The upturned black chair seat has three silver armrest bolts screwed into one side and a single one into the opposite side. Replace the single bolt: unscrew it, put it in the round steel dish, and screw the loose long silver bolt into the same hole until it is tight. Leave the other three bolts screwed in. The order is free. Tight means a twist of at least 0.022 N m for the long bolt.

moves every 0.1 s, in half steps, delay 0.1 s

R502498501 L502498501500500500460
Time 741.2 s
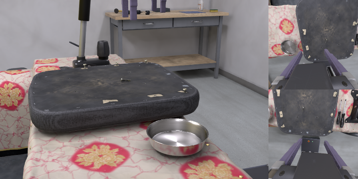C518 R521520531500600500472500596080e543457543 L496520472500600500472500596080e520457479

R504498505497496508500 L526498499498506506460
R509496512491492518500 L560496498493518515460
R514492518488488526500 L590494498490526520500
R515488519487488527500 L597490499489528521460
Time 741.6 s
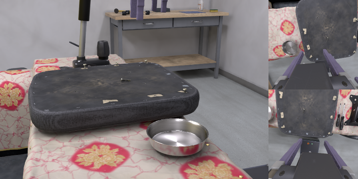C518 R522519532490599495468502595080e551457548 L506520472492600497483502598062e536457481

R513486520487488527500 L596488496486528522464
R511484519489488527500 L593488493486526522500
R511480519490488530500 L594486496484526521500
R514476518490488530500 L592484498483526519500
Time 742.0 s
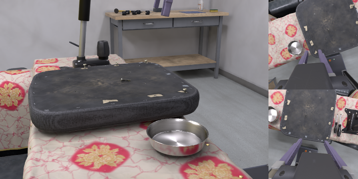C518 R524516536471595485459502591080e565457558 L526517471475596490501510599027e565457485

R514476518491490526500 L582484498485524516500
R512480514493492520500 L564486499487518513500
R507486508496494512500 L538490499491510508500
L516496499
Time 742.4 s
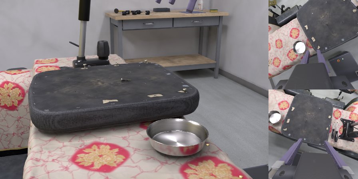C518 R527512539459588478453500588080e575457565 L540515470464592486513520597026e585457488

hold
hold
hold
hold
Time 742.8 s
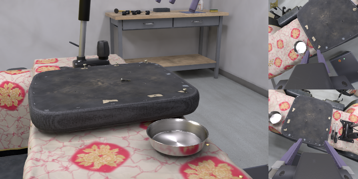C518 R527512539459588478453500588080e575457565 L540515470464592485513521597026e586457488

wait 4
R502506501e502508501 L500506500e500508500
R502516501e502518501 L500516500e500518500
R500530500e502532501 L500530500e500532500
R499542502e498540499 L500542500e498540499
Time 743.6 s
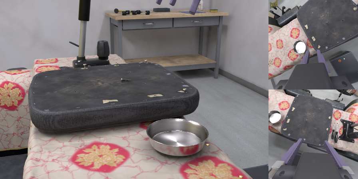C518 R527516539459588478453500588080e575460565 L540518470464592485513521597026e586460488

R499552502e497546498 L500552500e495546496
R500558500e495548496 L500558500e492548497
R500556500e495546496 L502556501e494546498
R502554501e498546499 L502556501e497546498
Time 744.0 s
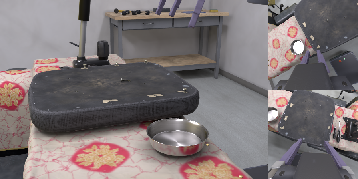C518 R527526539460589479453500588080e574470564 L540528470465593486513520597026e585470488

R502552501e500546500 L502554501e498546499
R500554500e498546499 L499556502e497546498
R500552500e498546499 L499554502e498546499
R500554500e500546500 L500556500e498546499
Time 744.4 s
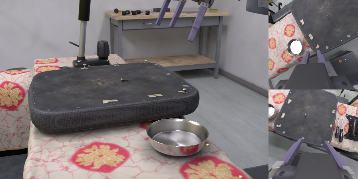C518 R527536539460589479453500588080e574480564 L540538470465593486513520597026e585480488

R502554501e500546500 L500556500e498546499
R500554500e500546500 L500554500e498546499
R500554500e500546500 L500554500e500546500
R500552500e500546500 L502554501e500546500
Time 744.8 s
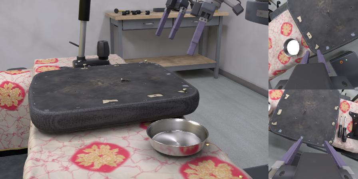C518 R527546539460589479453500588080e574490564 L540548470465593486513520597026e585490488

R502550501e502546501 L502552501e500546500
R502542501e508546503 L502544501e506546502
R500530500e508536503 L500532500e506536502
R500514500e503518502 Le503518500
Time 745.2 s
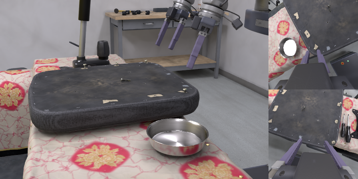C518 R527555539459588478453500588080e575500565 L540557470464592485513520597026e586500489

hold
hold
hold
hold
L497504500499512492500
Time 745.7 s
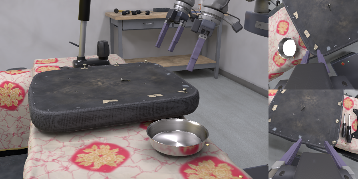C518 R527555539459588478453500588080e575500565 L540558470464592485513521597026e586500488

L496510499497524485500
L496512499497530480500
L497512498497530480500
L496510499497532480500
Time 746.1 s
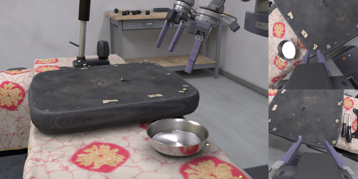C518 R527555539459588478453500588080e575500565 L539560470472595489531520593026e579500486

L497508500499532482500
L497508500499532482500
L498506499501530483500
L498504499501530483500
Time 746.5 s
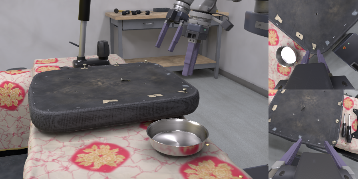C518 R527555539459588478453500588080e575500565 L538562470483598493554515583026e572500483

L498504499503530482500
L497502500503532482500
L497502500505530484500
L498500499503526487500
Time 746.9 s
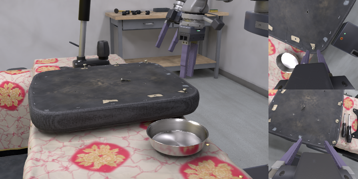C518 R527555539459588478453500588080e575500565 L538563469494600498572506569026e564500480

L498500499502518491500
L500498500501510496500
hold
hold
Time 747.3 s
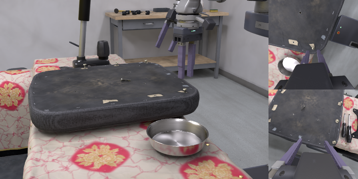C518 R527555539459588478453500588080e575500565 L538563469500600500580500560026e561500479

hold
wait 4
R502504501 L502504501
R502516501e502518501 L502518501e498518499
R499532502e500534500 L500534500e498534499
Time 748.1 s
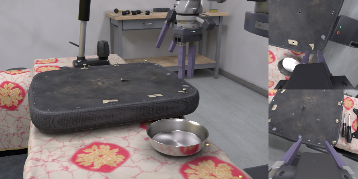C518 R527557539459588478453500588080e575501565 L538564469500600500580501560026e561501479

R499544502e498544499 L500544500e497544498
R500542500e500544500 L500544500e498544499
R500530500e502532501 L500530500e498532499
R500512500e500516500 L500512500e498516499
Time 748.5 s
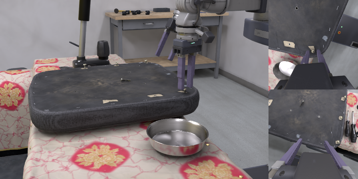C518 R527565539459588478453500588080e575510565 L538573469500600500580501560026e561510479

R502500501
hold
L500498503
hold
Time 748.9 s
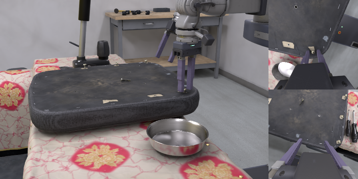C518 R527566539459588478453500588080e575510565 L538573469500600500580501560026e561510479

L500500500500500500483
L500500500
hold
hold
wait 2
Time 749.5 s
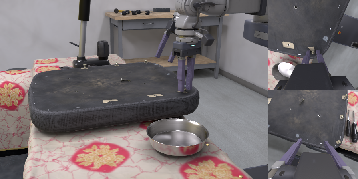C518 R527566539459588478453500588080e575510565 L538573469500600500580501560014e561510479

hold
hold
L502500501501490498500
L502500501501454498500
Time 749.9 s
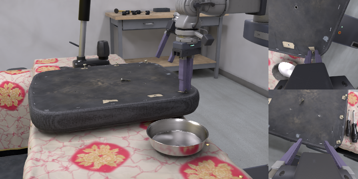C518 R527566539459588478453500588080e575510565 L538573469500600500578500562012e561510479

L502500501500416500500
L502498501500396500497
L502498501500394500504
L500498500500394500500
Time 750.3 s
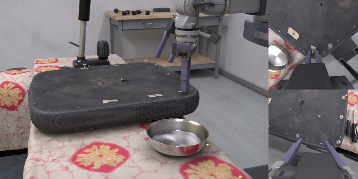C518 R527566539459588478453500588080e575510565 L538573469500600500523500597013e561510479

L499498502500392500500
L499498502500392500505
L500498500500392500500
L500498500502392501500
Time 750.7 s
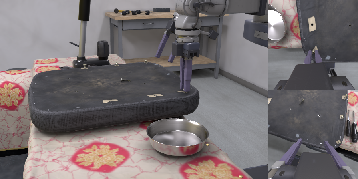C518 R527566539459588478453500588080e575510565 L538573469500600500448500586012e561510479

L500500500499394502500
L500500500500394500500
L500500500500394500500
L500500500500394500500
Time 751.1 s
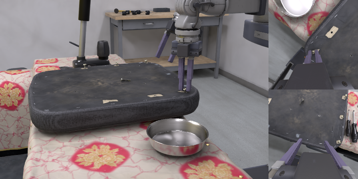C518 R527566539459588478453500588080e575510565 L538573469500600500404500527012e561510478

L500500500500392500500
L500500500500392500500
L500500500500392500500
L502500501499394502500
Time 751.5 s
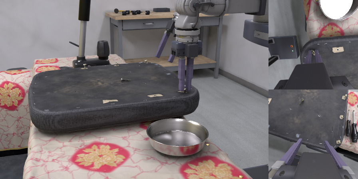C518 R527565539459588478453500588080e575510565 L537573469500600500412500452012e561510478

L502500501499394502500
L502500501500394500500
L502500501501392498500
L502500501500392500500
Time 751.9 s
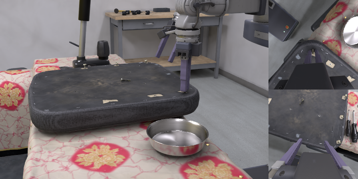C518 R527565539459588478453500588080e575510565 L537573469500600500471500404012e561510478

L502500501500402500500
L502500501500440500500
hold
L502500501500496500500
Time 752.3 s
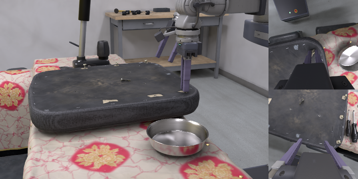C518 R527565539459588478453500588080e575510565 L537573469500600500516500401012e561510479

hold
hold
L500498500500500500500
hold
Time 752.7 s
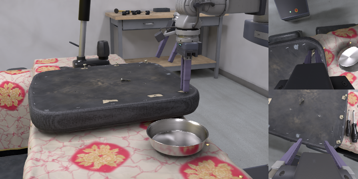C518 R527565539459588478453500588080e575510565 L537573469500600499517500402012e561510479

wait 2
L502498501500504500510
L502498501501514498506
L502498501501552498500
L500498500500592500500
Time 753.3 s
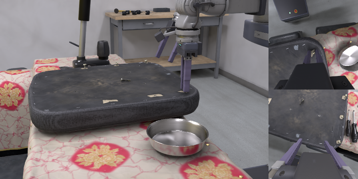C518 R527566539459588478453500588080e575510565 L537573469500600500502500400022e561510478

L502498501500614500500
L502498501500616500500
L500498500500616500500
L500498500500616500500
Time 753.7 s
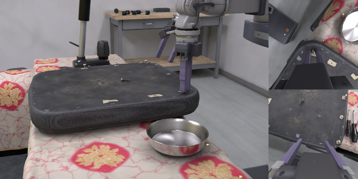C518 R527566539459588478453500588080e575510565 L538573469500600500428500430018e561510478

L500498500500616500500
L502498501500616500500
L500498500500616500500
L500498500500616500500
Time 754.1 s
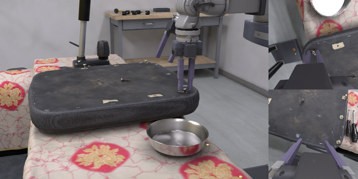C518 R527566539459588478453500588080e575510565 L538573469500600500400500506018e561510478

L499498502500616500500
L500498503500616500500
L502498501500618500500
L500498500500616500500
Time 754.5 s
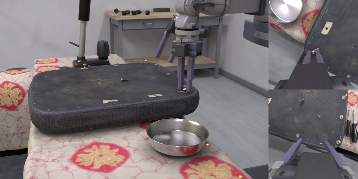C518 R527566539459588478453500588080e575510565 L538573469500600500437500578018e561510478

L500498500500618500500
L500498500500616500500
L502498501500616500500
L502498501499616502500
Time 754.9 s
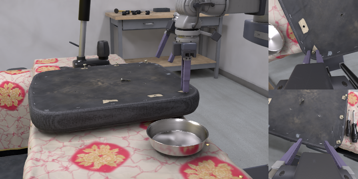C518 R527566539459588478453500588080e575510565 L538573469500600500515500599018e561510478

L500498500499616502500
L500498500498616499500
L500498500498616499500
L502498501500618500500
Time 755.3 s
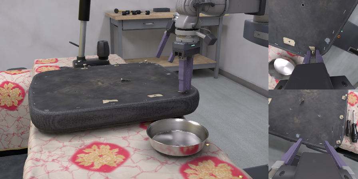C518 R527566539459588478453500588080e575510565 L537573469500600500584500555018e561510479

L502498501500616500500
L500498500500616500500
L500498500500616500500
L500498500500614500500
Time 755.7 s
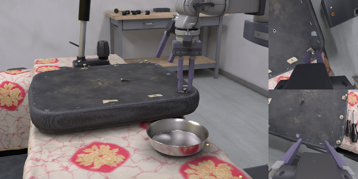C518 R527566539459588478453500588080e575510565 L538573469500600500597500474018e561510478

L502498501500614500500
L500498500500608500500
L500498500500570500500
L500498500500528500500
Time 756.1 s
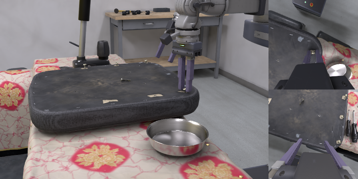C518 R527566539459588478453500588080e575510565 L538573469500600500557500418018e561510478

hold
hold
L502498501500498500492
L502498501500488500500
L500498500500450500500
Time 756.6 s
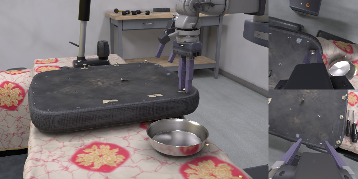C518 R527566539459588478453500588080e575510565 L538573469500600500558500418013e561510478

L500498500500410500500
L500498500499390502500
L500498500499384502497
R500498500 L500498500500384500497
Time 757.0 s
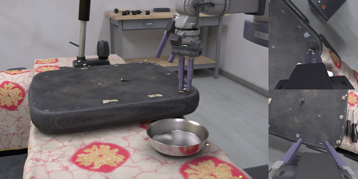C518 R527566539459588478453500588080e575510565 L538573469500600500597500477013e561510479

L500498500500384500497
L500498500500384500497
L500498500500384500497
L500498500500382500497
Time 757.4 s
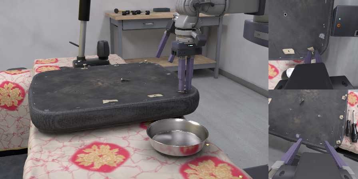C518 R527565539459588478453500588080e575510565 L537573469500600500583500556012e561510479

L502498501500384500497
L502498501500384500500
L502498501500384500500
L502498501500384500500
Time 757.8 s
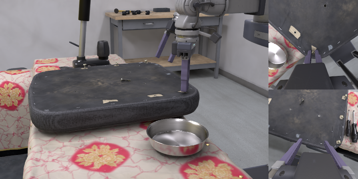C518 R527566539459588478453500588080e575510565 L537573469500600500514500599012e561510479

L502498501500384500500
L502498501502384501500
L502498501502382501500
L502498501500382500500
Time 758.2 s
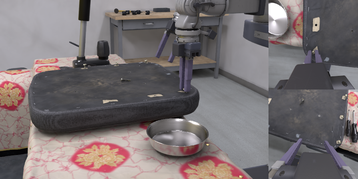C518 R527566539459588478453500588080e575510565 L537573469499600500435500576012e561510479

L502498501501386498500
L502498501500386500500
L502498501500382500500
L502498501500384500500
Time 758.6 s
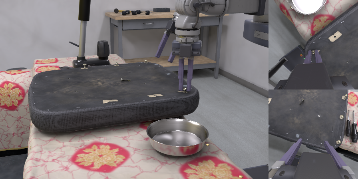C518 R527566539459588478453500588080e575510565 L538573469500600499400500505012e561510479

L502498501502384501500
L502498501502384501500
L502498501500384500500
L502498501500384500500
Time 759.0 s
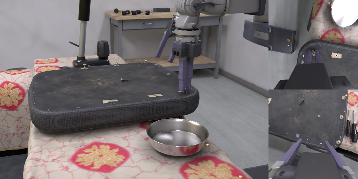C518 R527566539459588478453500588080e575510565 L538573469500600500430500429012e561510478

L502498501500384500500
L502498501500382500500
L500498500500390500500
L500498500500432500500
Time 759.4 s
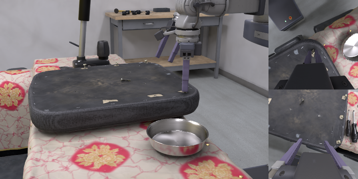C518 R527565539459588478453500588080e575510565 L538573469500600499504499400012e561510479

L500498500500474500500
hold
hold
L500498500500500500500
hold
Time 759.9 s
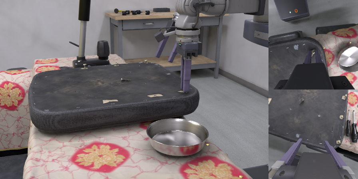C518 R527565539459588478453500588080e575510565 L538573469500600499517499401012e561510479

hold
hold
L500498500500504500506
L500498500500514500500
L502498501500552500500
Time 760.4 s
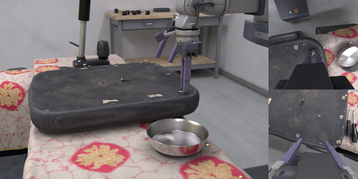C518 R527565539459588478453500588080e575510565 L538573469500600499513500401012e561510479

L502498501500592500500
L500498500500612500500
L499498502500618500500
L500498500500616500500
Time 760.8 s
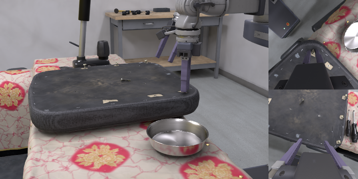C518 R527566539459588478453500588080e575510565 L538573469500600500444499417018e561510479

L500498500500616500500
L500498500500614500500
L500498500500616500500
L502498501500616500500
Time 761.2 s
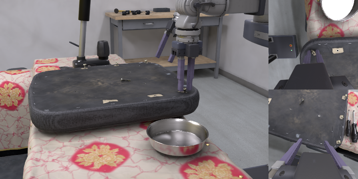C518 R527566539459588478453500588080e575510565 L537573469499600500401499486018e561510478

L502498501498616499500
L502498501498616499500
L499498502500616500500
L500498500500616500500
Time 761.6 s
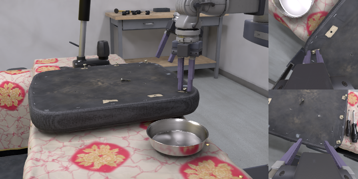C518 R527566539459588478453500588080e575510565 L538573469500600500423500564018e561510479

L500498500500616500500
L500498500498616499500
L500498500500616500500
L502498501500614500500
